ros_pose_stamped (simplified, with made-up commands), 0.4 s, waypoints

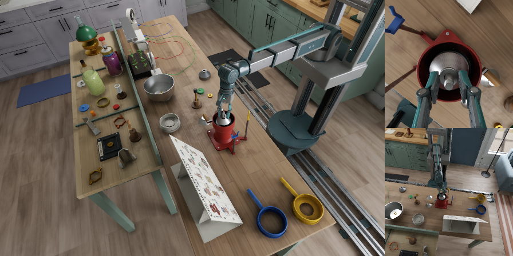R 799 204 195, 15 15 -98, 71 -71 0, 31. Camera 1167 917 1071, -16 -62 -77, -93 36 -9
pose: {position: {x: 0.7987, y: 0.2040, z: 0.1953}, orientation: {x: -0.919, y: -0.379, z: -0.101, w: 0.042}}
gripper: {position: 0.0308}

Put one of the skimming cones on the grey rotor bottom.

pose: {position: {x: 0.7987, y: 0.2040, z: 0.1883}, orientation: {x: -0.919, y: -0.379, z: -0.102, w: 0.042}}
gripper: {position: 0.0440}
